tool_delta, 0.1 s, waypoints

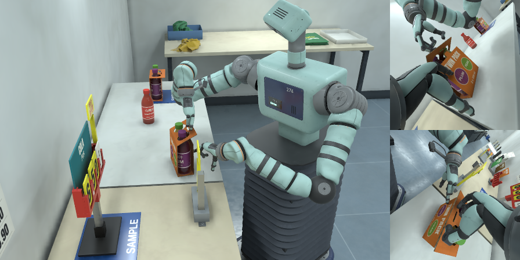R -28 648 1282, -2 98 21, 6 21 -97, 30, tips 13 10 91, 13 69 91, 5 36 62. L 22 747 1191, -35 88 31, 67 47 -57, 60, tips 13 10 103, 13 -89 104, 5 -36 62. Base. Camera 823, -1 46 89, 100 2 0

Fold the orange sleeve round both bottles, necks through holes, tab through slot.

R503501507501501500499t500500500i500500500m500500500 L500500500500500500499t501499500i499498499m500500499 B500500501
